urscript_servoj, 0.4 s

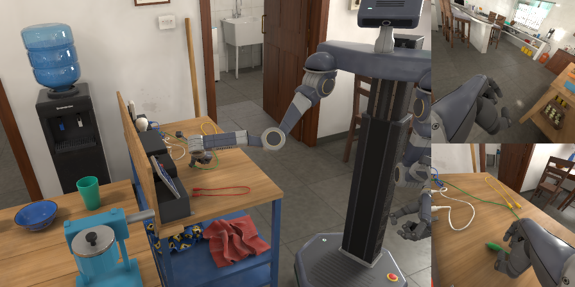R joints 14 55 46 40 -80 -91 135, 451 -588 19, 11 -43 -90, -97 -24 0, 11, tips 17 28 106, 18 65 108, 6 43 74, -10 40 66, -22 39 60. L joints 42 -7 -8 127 35 -68 33, 450 270 151, 58 -58 -57, -71 -70 0, 12, tips 17 -28 107, 18 -67 107, 6 -43 74, -10 -40 66, -22 -40 59. Torso joints 564. Base. Camera 1265 475 815, -59 -66 -46, -73 69 -6
servoj([0.2383, 0.9686, 0.7992, 0.7004, -1.3998, -1.5809, 2.3579]) # right
rq_move(225) # right
set_thumb([0.017, 0.028, 0.106]) # right
set_index([0.018, 0.065, 0.108]) # right
set_middle([0.006, 0.043, 0.074]) # right
set_ring([-0.010, 0.040, 0.066]) # right
set_little([-0.022, 0.039, 0.060]) # right
servoj([0.7382, -0.1146, -0.1449, 2.2185, 0.6037, -1.1856, 0.5776]) # left
rq_move(222) # left
set_thumb([0.017, -0.028, 0.107]) # left
set_index([0.018, -0.067, 0.107]) # left
set_middle([0.006, -0.043, 0.074]) # left
set_ring([-0.010, -0.040, 0.066]) # left
set_little([-0.022, -0.040, 0.059]) # left
set_torso([0.564])
set_base([0.000, 0.000, 0.0000])

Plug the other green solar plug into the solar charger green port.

servoj([0.3136, 1.0023, 0.7840, 0.5570, -1.4103, -1.5365, 2.4263]) # right
rq_move(224) # right
set_index([0.018, 0.066, 0.108]) # right
set_little([-0.021, 0.039, 0.060]) # right
rq_move(221) # left
set_index([0.017, -0.067, 0.107]) # left
set_little([-0.021, -0.040, 0.058]) # left
set_base([0.000, 0.000, 0.0001])
